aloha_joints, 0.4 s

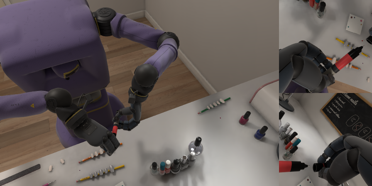R joints 111 4 -84 72 52 -55 45, 705 97 921, 32 13 -94, 79 52 34, 4, tips 13 28 105, 26 48 106, 7 48 106. L joints 98 45 -67 94 99 -83 113, 604 151 885, -21 -85 -48, -42 -37 83, 9, tips 17 -27 105, 26 -52 106, 7 -52 106. Torso joints 146. Camera 984 118 1474, -61 19 -77, 37 93 -6
[1.708, 0.777, -1.165, 1.647, 1.720, -1.446, 1.964, 0.11, 0.017, -0.027, 0.105, 0.026, -0.052, 0.106, 0.007, -0.052, 0.106, 1.938, 0.066, -1.462, 1.254, 0.900, -0.955, 0.787, 0.05, 0.013, 0.028, 0.105, 0.026, 0.048, 0.106, 0.007, 0.048, 0.106, 0.146]

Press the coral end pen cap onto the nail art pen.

[1.691, 0.778, -1.162, 1.665, 1.687, -1.394, 1.988, 0.00, 0.022, -0.060, 0.089, 0.026, -0.029, 0.094, 0.007, -0.039, 0.100, 1.932, 0.063, -1.452, 1.272, 0.897, -0.984, 0.833, 0.00, 0.028, 0.061, 0.087, 0.026, 0.027, 0.093, 0.007, 0.035, 0.099, 0.146]
